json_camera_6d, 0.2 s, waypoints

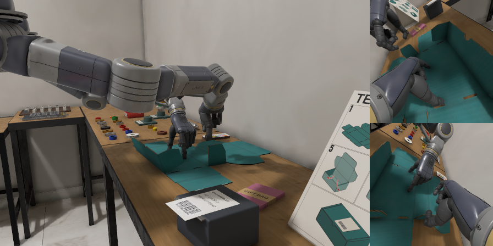R 68 43 1015, 3 94 33, -8 -33 94, 29, tips 16 16 107, 16 78 107, 7 43 74, -10 40 66, -22 39 60. L -27 105 1125, -12 99 9, -50 -14 86, 67, tips 17 10 122, 15 -101 125, 6 -44 75, -10 -40 66, -21 -39 60. Base. Camera 1095, -3 -98 -20
{"right": {"position": [0.068, 0.043, 1.015], "rotation": [-0.997, 0.052, -0.062, -0.076, -0.329, 0.941], "gripper": 0.029, "thumb": [0.016, 0.016, 0.107], "index": [0.016, 0.078, 0.107], "middle": [0.007, 0.043, 0.074], "ring": [-0.010, 0.040, 0.066], "little": [-0.022, 0.039, 0.060]}, "left": {"position": [-0.027, 0.105, 1.125], "rotation": [-0.859, -0.061, -0.509, -0.497, -0.138, 0.856], "gripper": 0.067, "thumb": [0.017, 0.010, 0.122], "index": [0.015, -0.101, 0.125], "middle": [0.006, -0.044, 0.075], "ring": [-0.010, -0.040, 0.066], "little": [-0.021, -0.039, 0.060]}, "base": [0.000, 0.000, 0.000]}

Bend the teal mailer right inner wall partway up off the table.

{"right": {"position": [0.063, 0.052, 0.955], "rotation": [-0.998, 0.040, -0.047, -0.058, -0.327, 0.943], "gripper": 0.029, "thumb": [0.016, 0.016, 0.107], "index": [0.016, 0.077, 0.108], "middle": [0.007, 0.043, 0.074], "ring": [-0.010, 0.040, 0.066], "little": [-0.021, 0.040, 0.059]}, "left": {"position": [-0.029, 0.117, 1.127], "rotation": [-0.856, -0.068, -0.513, -0.496, -0.174, 0.850], "gripper": 0.053, "thumb": [0.016, 0.007, 0.123], "index": [0.014, -0.092, 0.127], "middle": [0.006, -0.044, 0.074], "ring": [-0.010, -0.040, 0.066], "little": [-0.021, -0.039, 0.060]}, "base": [0.000, 0.000, 0.001]}
